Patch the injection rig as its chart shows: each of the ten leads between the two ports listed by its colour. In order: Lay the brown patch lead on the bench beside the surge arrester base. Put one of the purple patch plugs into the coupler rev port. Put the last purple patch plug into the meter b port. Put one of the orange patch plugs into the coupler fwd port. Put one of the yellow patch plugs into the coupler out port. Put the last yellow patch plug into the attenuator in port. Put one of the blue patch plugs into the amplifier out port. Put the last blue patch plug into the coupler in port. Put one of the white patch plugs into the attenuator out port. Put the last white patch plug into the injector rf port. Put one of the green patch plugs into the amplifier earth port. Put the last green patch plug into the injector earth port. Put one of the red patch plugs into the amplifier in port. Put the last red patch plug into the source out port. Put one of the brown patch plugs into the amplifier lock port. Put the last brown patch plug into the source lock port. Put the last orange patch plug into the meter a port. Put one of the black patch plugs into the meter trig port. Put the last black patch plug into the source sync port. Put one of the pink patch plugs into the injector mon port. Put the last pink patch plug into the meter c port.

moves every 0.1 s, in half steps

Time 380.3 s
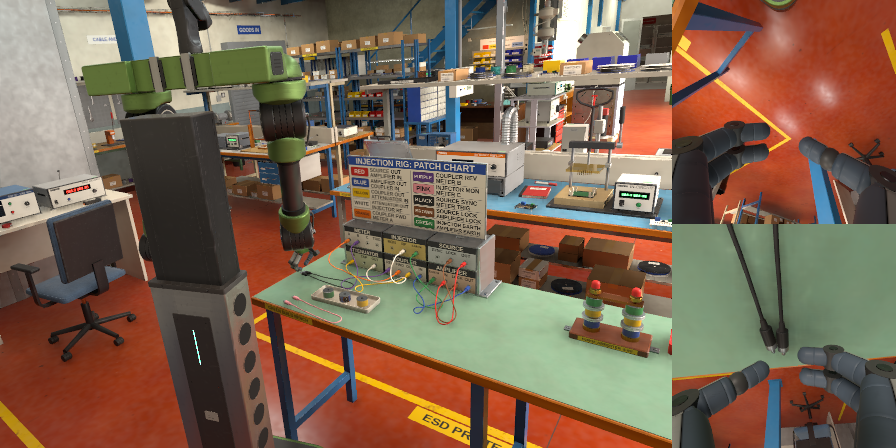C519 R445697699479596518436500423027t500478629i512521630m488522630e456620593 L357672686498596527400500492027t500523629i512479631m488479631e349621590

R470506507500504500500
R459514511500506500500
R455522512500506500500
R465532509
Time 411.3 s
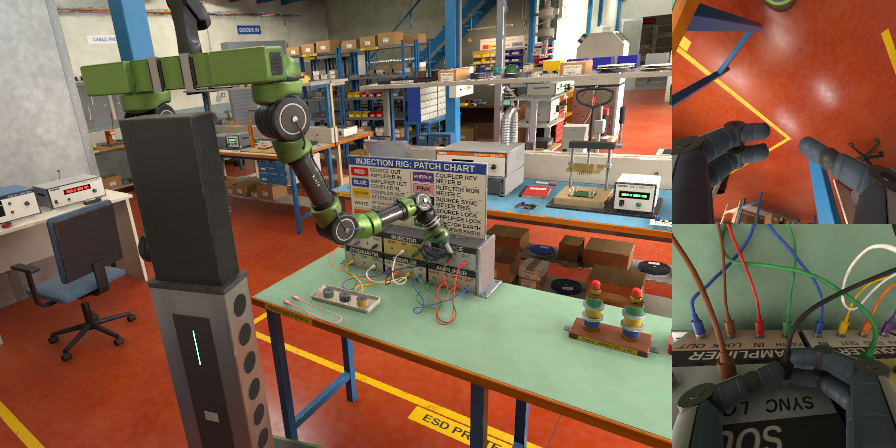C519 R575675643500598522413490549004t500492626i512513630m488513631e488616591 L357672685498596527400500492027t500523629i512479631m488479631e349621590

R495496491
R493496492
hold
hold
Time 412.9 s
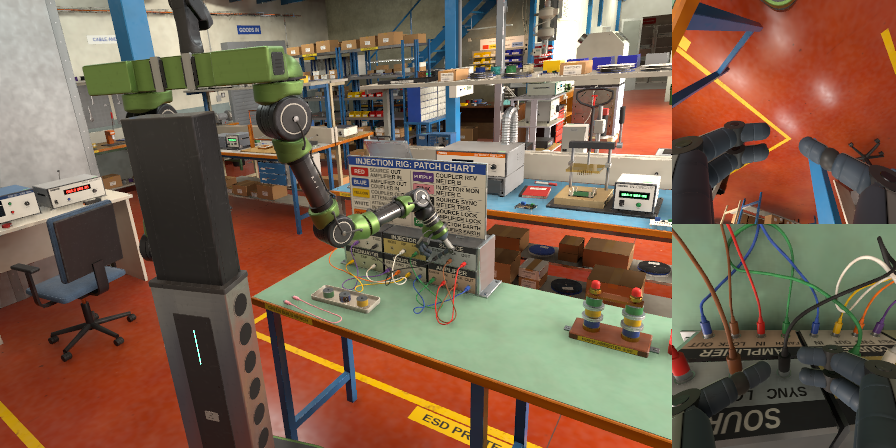C519 R573670640501598522413490549025t500479629i512521631m488521631e485618588 L358672686498596527400500492027t500523629i512479631m488479631e349621590

R414438451499488498500
R380448457499478498500
R357462470499472496500
R341478484499464496500
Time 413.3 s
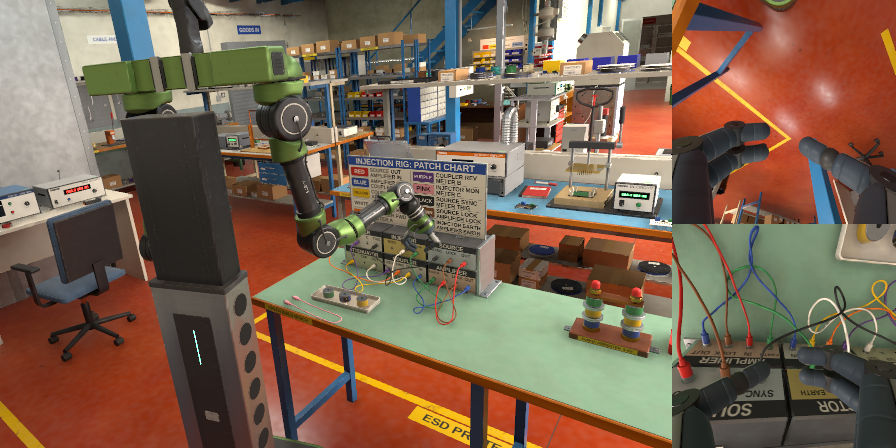C519 R556661633501598522409492540026t500478629i512521631m488521631e471622579 L358672686498596527400500492027t500523629i512479631m488479631e349621590

R335490493499460496500
R336500501500458496500
R337506503500456496500
R336512507500456496500
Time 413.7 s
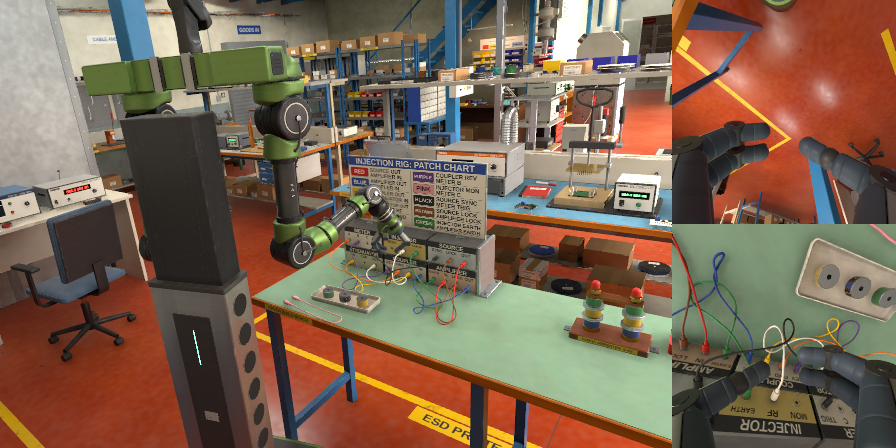C519 R530660633499598521402495519026t500478629i512521631m488521631e453622565 L357672686498596527400500492027t500523629i512479631m488479631e349621590

R336514507501454497500
R336518507502454499500
R338522507502452499500
R338526507503450501500
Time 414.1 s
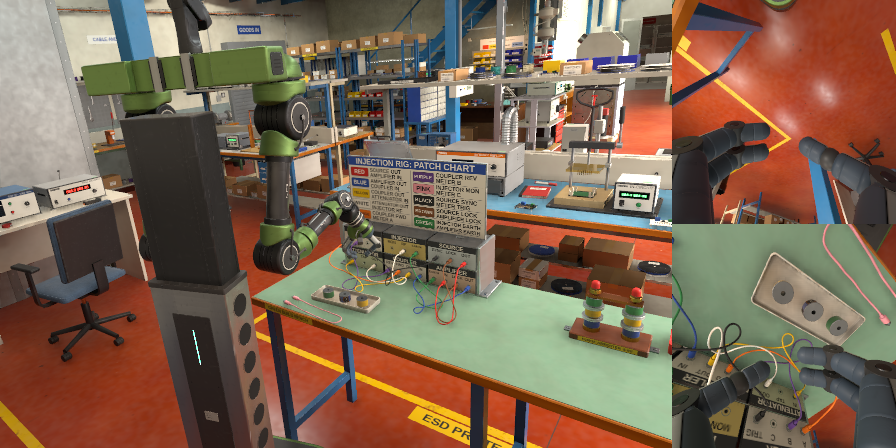C519 R503663634496598520400497493026t500478629i512521631m488521631e446619547 L357672686498596527400500492027t500523629i512479631m488479631e349621590

R338530507504450500500
R340534506505448502500
R340536506505448502500
R341540503505448502500
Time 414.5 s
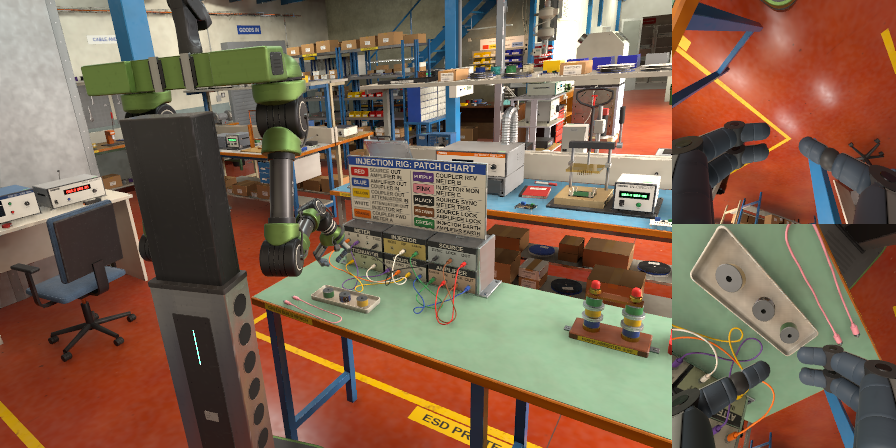C519 R477668635490598520406498465026t500478629i512521631m488521631e454615533 L357672686498596527400500492027t500523629i512479631m488479631e349621590

R341546503506448504500
R345556502506448504500
R349564502508450504500
R364578501507454502500
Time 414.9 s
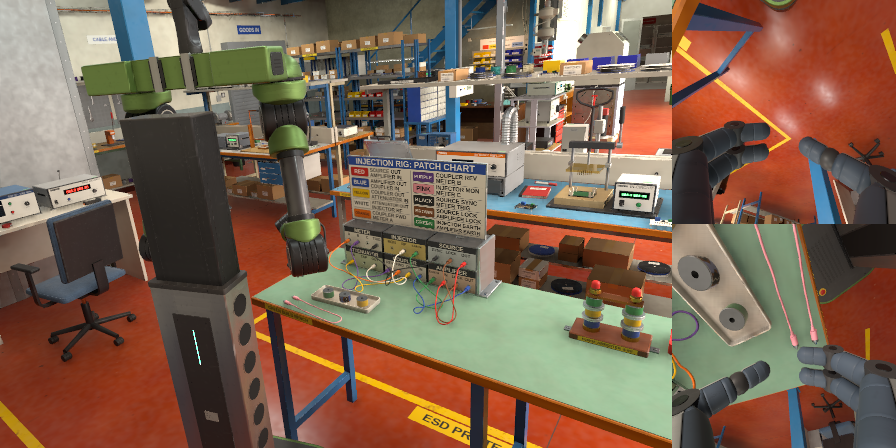C519 R452676636484597519420499440026t500478629i512521631m488521631e471614532 L358672686498596527400500492027t500523629i512479631m488479631e349621590

R383588501505462502500
R417594501503472503500
R449588500503484503500
R476572498
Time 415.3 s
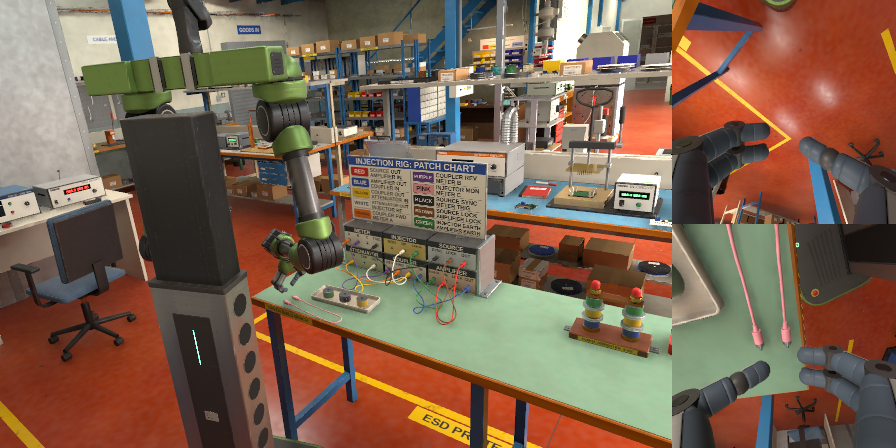C519 R436690636480596518432500427026t500478629i512521631m488521631e477616540 L358672686498596527400500492027t500523629i512479631m488479631e349621590

R491552499
R497530499
hold
hold
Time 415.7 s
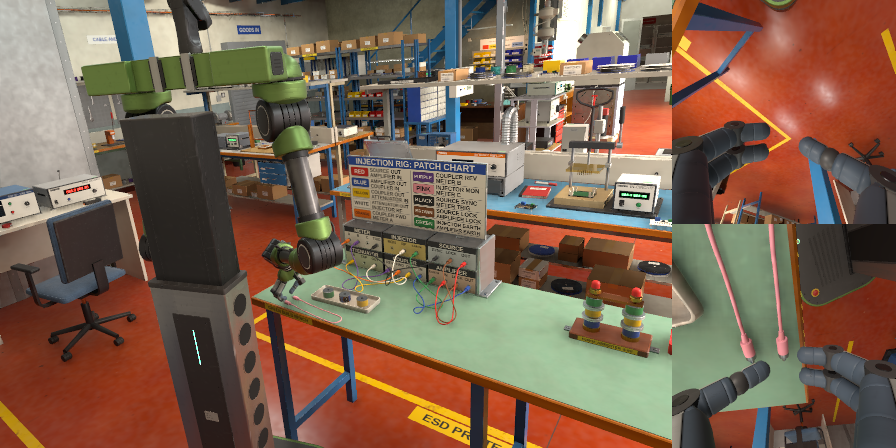C519 R435697636480596519433500426026t500478629i512521631m488521631e477617542 L357672686498596527400500492027t500523629i512479631m488479631e349621590

hold
hold
R500512500
R501522502500502500500
R501536504500504500500
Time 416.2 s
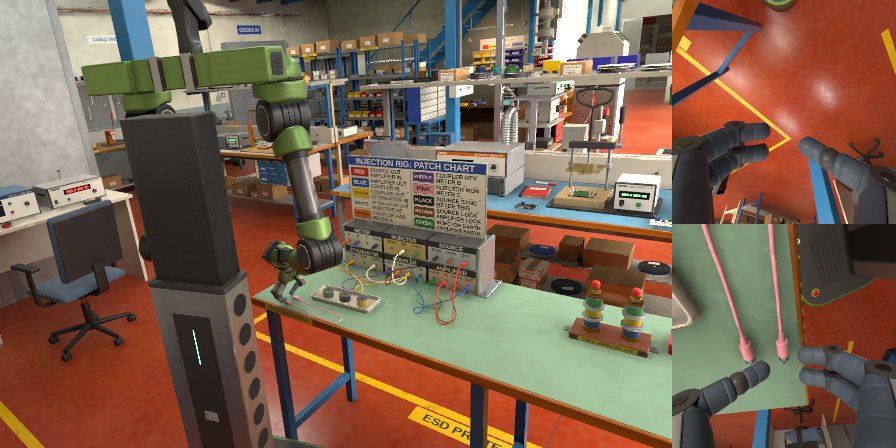C519 R435698636480596519433500426026t500478629i512521631m488521631e476617542 L357672686498596527400500492027t500523629i512479631m488479631e349621590

R501542504
R501538502
R500530500
hold
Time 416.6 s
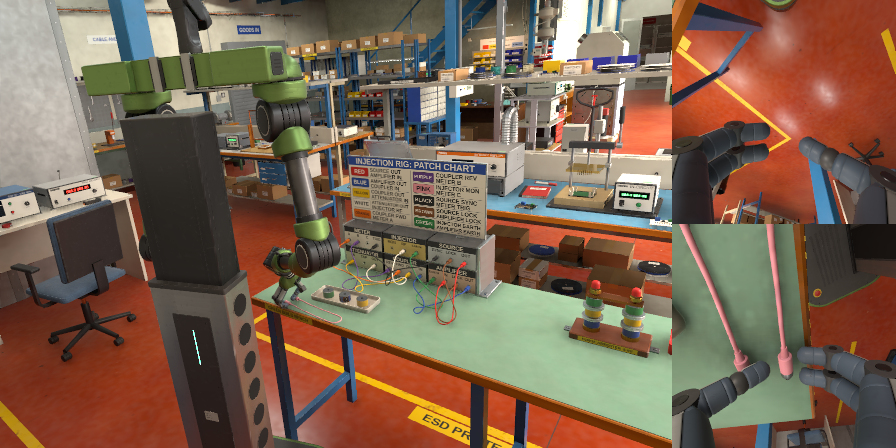C519 R435705637480596519431500427026t500478629i512521631m488521631e475618545 L357672686498596527400500492027t500523629i512479631m488479631e349621590

hold
R502504499
Ri500501501
hold
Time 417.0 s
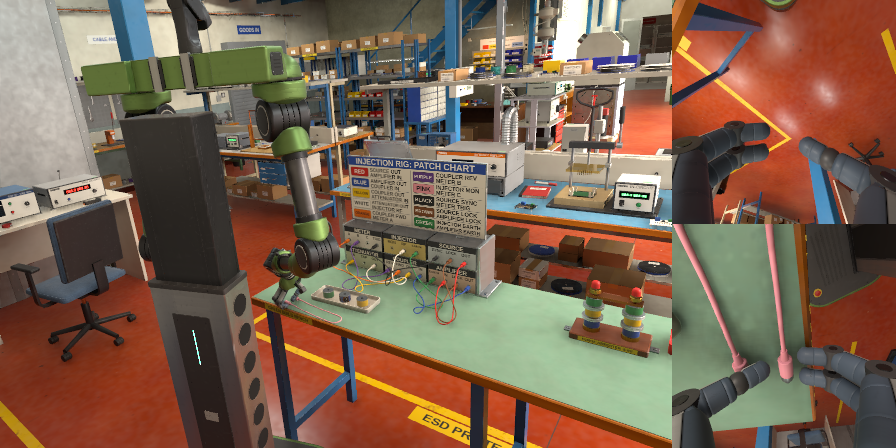C519 R435705637480596519431500427026t500478629i512521630m488521631e475618545 L357672686498596527400500492027t500523629i512479631m488479631e349621590

hold
Rt500504500i500496501m500495500
hold
Rt500505500m500495500
Rt500504500i500496501m500495499
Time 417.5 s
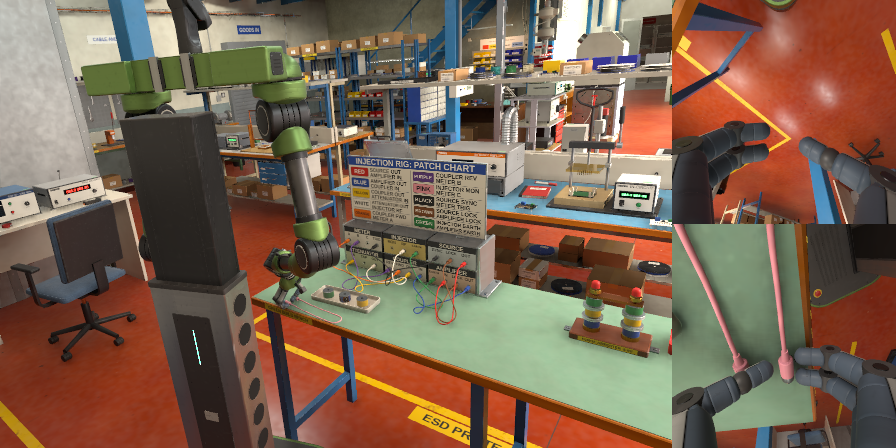C519 R436705637480596519431500427019t500482629i512518629m488517631e474618545 L357672686498596527400500492027t500523629i512479631m488479631e349621590

Rt500504500i500496501m500495499
Rt500504500m500495500
R499502498500500500500t500504500i500496501m500495500
Rt500504500i500496501m500496500
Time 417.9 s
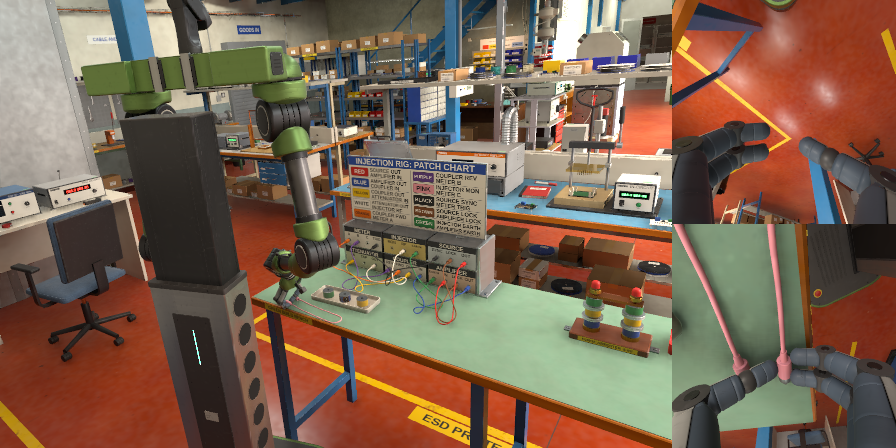C519 R436705637480596519431500427010t500486629i512514629m488512631e474618545 L357672686498596527400500492027t500523629i512479631m488479631e349621590

Rt500499500m500501500
Rt500501500i500501501m500499500
Rt500509494i500495498m500493496
Rt500518487i500489494m500486492
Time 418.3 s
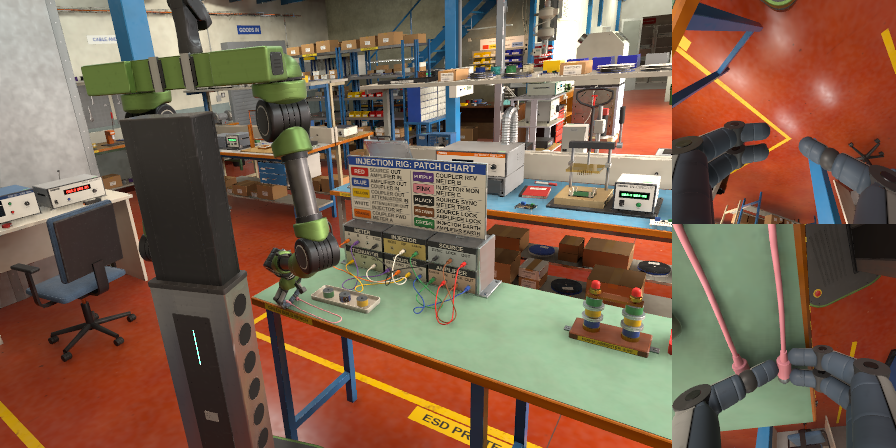C519 R435705637480596519431500427008t500487629i512512629m488512631e475618545 L357672686498596527400500492027t500523629i512479631m488479631e349621590

Rt500522481i500484490m500481488
Rt500519485
hold
hold
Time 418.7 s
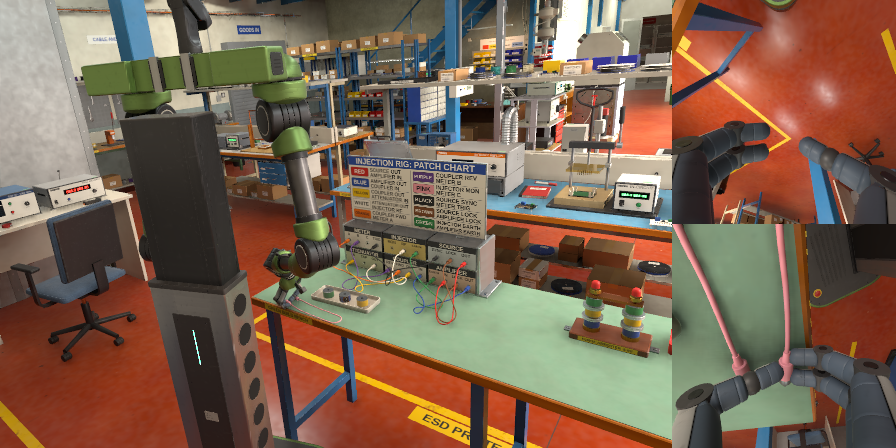C519 R435705637480596519431500427004t500491625i512512629m488512631e475618545 L357672686498596527400500492027t500523629i512479631m488479631e349621590

hold
hold
hold
hold
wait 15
